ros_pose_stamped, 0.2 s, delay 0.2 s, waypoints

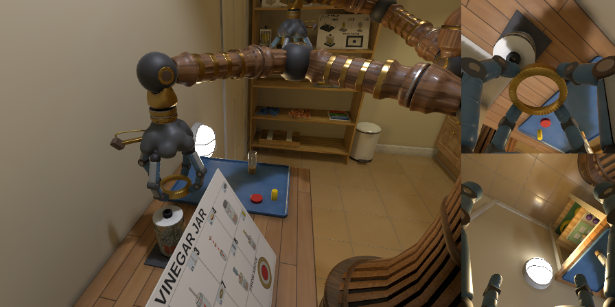R 688 -320 359, 0 0 -100, 0 100 0, 195, tips 0 -110 179, 109 0 179, 0 109 179, -109 0 179. L 701 517 189, 0 0 -100, 98 19 0, 80, tips 0 50 178, 50 0 178, 0 -50 178, -50 0 178. Base. Camera 299 912 586, 44 -75 -50, -87 -50 -2
right_pose: {position: {x: 0.6877, y: -0.3202, z: 0.3594}, orientation: {x: 0.000, y: -1.000, z: -0.001, w: 0.001}}
right_gripper: {position: 0.1954}
right_thumb: {thumb_x: 0.0000, thumb_y: -0.1096, thumb_z: 0.1789}
right_index: {index_x: 0.1094, index_y: 0.0000, index_z: 0.1790}
right_middle: {middle_x: 0.0000, middle_y: 0.1094, middle_z: 0.1790}
right_ring: {ring_x: -0.1094, ring_y: 0.0000, ring_z: 0.1790}
left_pose: {position: {x: 0.7014, y: 0.5171, z: 0.1887}, orientation: {x: -0.637, y: -0.771, z: -0.001, w: 0.001}}
left_gripper: {position: 0.0804}
left_thumb: {thumb_x: 0.0000, thumb_y: 0.0496, thumb_z: 0.1782}
left_index: {index_x: 0.0497, index_y: 0.0002, index_z: 0.1782}
left_middle: {middle_x: 0.0001, middle_y: -0.0504, middle_z: 0.1783}
left_ring: {ring_x: -0.0503, ring_y: 0.0000, ring_z: 0.1780}
base: {forward: 0.0000, left: 0.0000, turn_left: 0.000}

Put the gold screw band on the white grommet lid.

right_pose: {position: {x: 0.6880, y: -0.3204, z: 0.3592}, orientation: {x: 0.000, y: -1.000, z: 0.000, w: 0.001}}
left_pose: {position: {x: 0.6867, y: 0.5654, z: 0.1888}, orientation: {x: -0.576, y: -0.818, z: 0.000, w: 0.001}}
left_gripper: {position: 0.0655}
left_thumb: {thumb_x: 0.0000, thumb_y: 0.0337, thumb_z: 0.1734}
left_index: {index_x: 0.0269, index_y: 0.0002, index_z: 0.1705}
left_middle: {middle_x: 0.0001, middle_y: -0.0268, middle_z: 0.1704}
left_ring: {ring_x: -0.0277, ring_y: -0.0001, ring_z: 0.1709}
base: {forward: 0.0000, left: -0.0005, turn_left: -0.001}
